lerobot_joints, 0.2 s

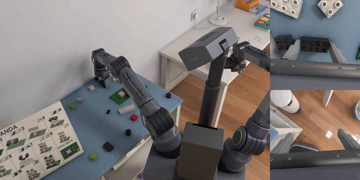R joints -11 21 16 96 -32 53 20, 509 -82 219, 37 13 -92, 33 -95 -1, 110. L joints 47 49 -3 45 -11 71 -81, 437 668 19, 0 -1 -100, -56 -83 1, 68. Torso joints 412. Base. Camera -766 27 1193, 69 24 -68, 30 -95 -3
{"right_j1.pos": -11.0, "right_j2.pos": 21.3, "right_j3.pos": 16.3, "right_j4.pos": 95.7, "right_j5.pos": -32.2, "right_j6.pos": 52.8, "right_j7.pos": 20.0, "right_grip.pos": 100, "left_j1.pos": 47.4, "left_j2.pos": 49.2, "left_j3.pos": -2.8, "left_j4.pos": 45.1, "left_j5.pos": -11.3, "left_j6.pos": 71.0, "left_j7.pos": -80.7, "left_grip.pos": 62, "t1.pos": 412.5, "forward.pos": 0.0, "left.pos": 0.0, "turn_left.pos": 0.0}

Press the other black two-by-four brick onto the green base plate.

{"right_j1.pos": -11.0, "right_j2.pos": 21.3, "right_j3.pos": 16.3, "right_j4.pos": 95.7, "right_j5.pos": -32.2, "right_j6.pos": 52.8, "right_j7.pos": 20.0, "right_grip.pos": 100, "left_j1.pos": 47.4, "left_j2.pos": 49.0, "left_j3.pos": -2.9, "left_j4.pos": 45.5, "left_j5.pos": -11.4, "left_j6.pos": 70.7, "left_j7.pos": -80.6, "left_grip.pos": 31, "t1.pos": 412.5, "forward.pos": 0.0, "left.pos": 0.0, "turn_left.pos": 0.0}
